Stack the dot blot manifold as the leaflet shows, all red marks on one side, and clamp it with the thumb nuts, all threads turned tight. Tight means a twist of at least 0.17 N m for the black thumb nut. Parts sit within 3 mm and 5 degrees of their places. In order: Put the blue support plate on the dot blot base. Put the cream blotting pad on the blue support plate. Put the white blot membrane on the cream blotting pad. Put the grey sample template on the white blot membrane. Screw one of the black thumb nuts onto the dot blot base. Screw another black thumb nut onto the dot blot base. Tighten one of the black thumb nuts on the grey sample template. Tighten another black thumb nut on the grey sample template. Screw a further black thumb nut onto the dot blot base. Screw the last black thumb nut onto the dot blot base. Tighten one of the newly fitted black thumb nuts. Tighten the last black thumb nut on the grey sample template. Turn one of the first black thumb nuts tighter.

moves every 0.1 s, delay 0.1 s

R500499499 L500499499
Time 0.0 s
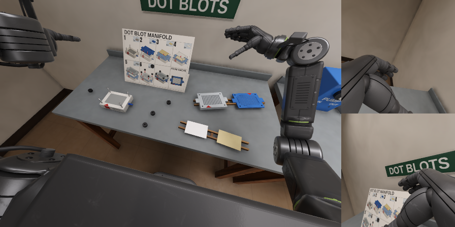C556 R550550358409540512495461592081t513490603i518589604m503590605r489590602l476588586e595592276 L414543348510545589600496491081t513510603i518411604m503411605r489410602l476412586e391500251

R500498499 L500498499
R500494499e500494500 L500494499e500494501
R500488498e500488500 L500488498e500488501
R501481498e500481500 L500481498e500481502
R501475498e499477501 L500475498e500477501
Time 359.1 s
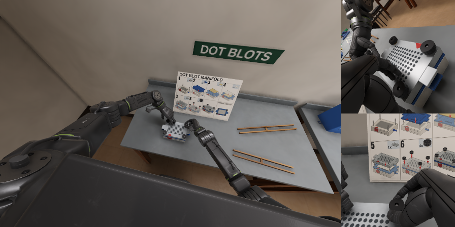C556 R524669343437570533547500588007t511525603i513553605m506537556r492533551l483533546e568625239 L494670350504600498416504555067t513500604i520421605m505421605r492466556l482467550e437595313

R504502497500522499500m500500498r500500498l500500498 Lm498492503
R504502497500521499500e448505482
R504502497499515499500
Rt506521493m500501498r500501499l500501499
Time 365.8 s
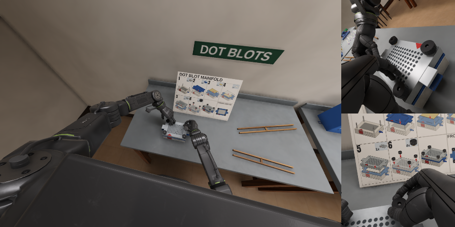C556 R523669343443570543560500580005t513528603i515553605m506538552r491536547l482535542e554628234 L494670350504600499416504555066t513500604i520421605m505422605r492466556l482467550e436595313

R508501498500497500500t499499500i500501500
R506501500499497500500t498499499i499501499
R504501501500493500500t498500499i499501499
R503500502500488500500t498492500i499507500m500499503r500500502l500500502 Lm499492503
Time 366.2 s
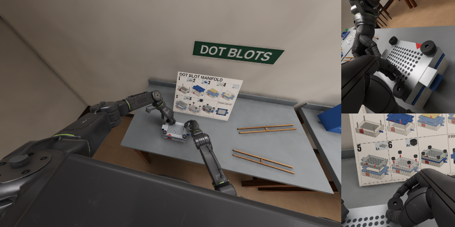C556 R525669343442571540557500582012t513523604i514557605m506538552r492535547l482535542e558627235 L494670350504600499416504555066t513500604i520421605m505422605r492466556l482467550e436595313

R502500502500483500500t499491500i499509500m500500505r500499505l500499502
R502500503500480500500t499490501i499508500m500500505r500499504l501498505
R502501503500478501500t500496501i499502500m499500505l500499503 Lm499491503
R502501503500478501500t500500501i499499500m499500504r500500502l501498503
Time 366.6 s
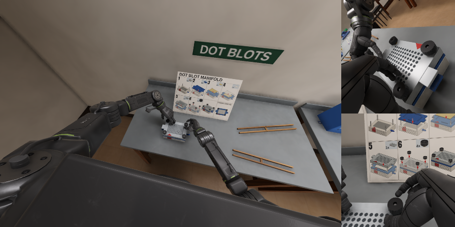C556 R524669343435571528538499592025t512514604i513565605m506537558r492534551l482533546e573624242 L493670350504600499416504555066t513500604i520421605m505422605r492466556l482467550e436595313

R503501503499478500500m500499504l500499502
R502501503499478500500r500500502l501499502 Lm499490503
R501500503499477500500i500499500r500500502
R505501503499482500500m500500501l500500501
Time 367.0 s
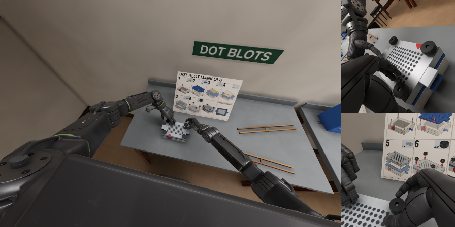C556 R523669343429570510513500599022t512515605i513564605m506536562r492534554l482532549e588613256 L493670350504600499416504555066t513500604i520421605m505422605r492466556l482467550e436595313

R508501503499489500500r500500502l500500501
hold
Lm498490502
hold
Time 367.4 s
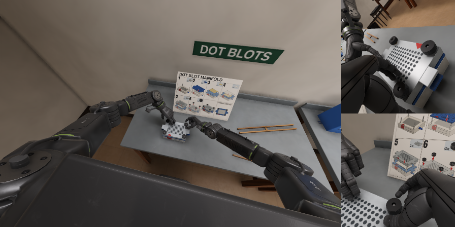C556 R525669343429570503504500600022t512515605i513563605m505536562r492534555l482532550e593604265 L493670350504600499416504555066t513500604i520421605m506422605r492466556l482467550e436595313

hold
R501501500500500499500t500506500i500495500 Lm498490503
R502501499
Rt500506500i500495500 Li501501500
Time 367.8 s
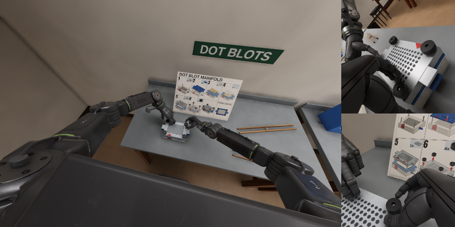C556 R525669343430571503504500600017t512519605i513560605m505536562r492534556l482532550e593605265 L493670350504600499416504555066t513500604i519421605m505422604r492466556l482467550e436595313

Rt500506500i500495500
Rt500505500i500495500
Rt500505500i500495500
Rt501507498i501494498
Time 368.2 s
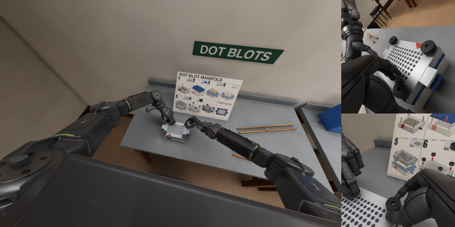C556 R525669343430571503504500600011t512523605i513556606m505536562r492534556l482532550e593605265 L493670350504600499416504555066t513500604i520421605m505422604r492466556l482467550e436595313

R500501501t502519493i503482493m500500498r500500498l500501499
R499500500500504500500t503530486i505471486m500500497l501500498 Lm498490503
R499500500500510500500t504533484i506469485r500500497
R500500499500514500500m500500497l501500498
R501500499501516500500m500500497r500500498l500500498 Li499500501
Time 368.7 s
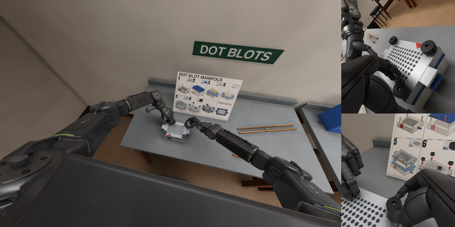C556 R525669343430571507510500600008t511525604i513555605m506537560r492534553l483532548e589612257 L493670350504600498416504555066t513500604i520422605m505422604r492466556l482467550e436595313

R501501499501516500500r500500498l500500498 Lm498490503
R501501500501516500500i506468484m500500497r500500498l500500498
R502501500500512500500
Rt508530486m500500497r500500498l500501498 Lm499491503
